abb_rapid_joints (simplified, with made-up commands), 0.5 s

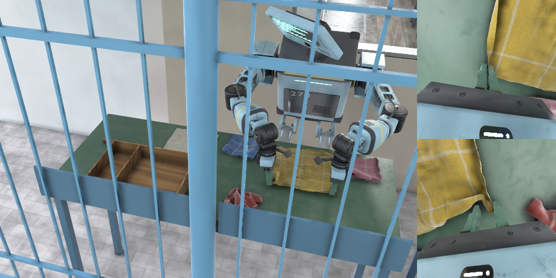R joints 118 15 -83 56 87 -83 -51, 677 -99 25, 9 16 -98, 100 1 10, 29. L joints 119 20 -87 61 85 -84 -49, 672 145 21, 11 -5 -99, -99 -1 -11, 2. Torso joints 343. Base. Camera 2039 36 1170, -79 -23 -58, -28 96 0
T_ROB_R: MoveAbsJ [117.9,14.9,-83.2,55.6,87.4,-82.7,-50.6], v10, fine, tool0;
T_ROB_R: g_MoveTo 28.9;
T_ROB_L: MoveAbsJ [119.3,19.5,-86.8,60.5,85.3,-84.5,-48.9], v10, fine, tool0;
T_ROB_L: g_MoveTo 2.0;
Set_torso [342.7];
Set_base [0.0,0.0,0.0];

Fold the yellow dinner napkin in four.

T_ROB_R: MoveAbsJ [120.6,11.2,-83.6,49.0,88.4,-89.2,-52.6], v60, fine, tool0;
T_ROB_R: g_MoveTo 32.9;
T_ROB_L: g_MoveTo 0.0;
